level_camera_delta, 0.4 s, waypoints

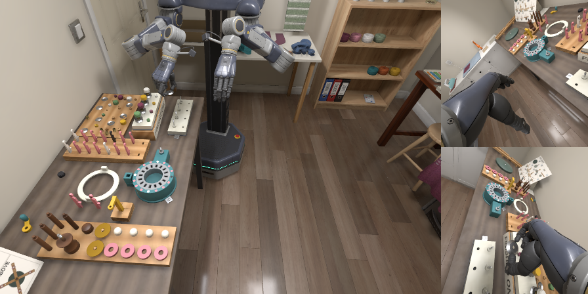R -223 587 884, 0 100 0, -48 0 -88, 19, tips 16 20 107, 17 64 109, 6 44 68, -10 41 60, -21 41 55. L 7 532 830, 0 100 0, 27 0 96, 96, tips 15 12 123, 21 -106 124, 4 -106 125, -13 -107 122, -28 -104 102. Base. Camera 1629, 1 72 69, 100 -1 0

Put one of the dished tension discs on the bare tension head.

R504610474500502500499t501500500i500497498m500500500r500500500l500499500 L500500500 B500500500
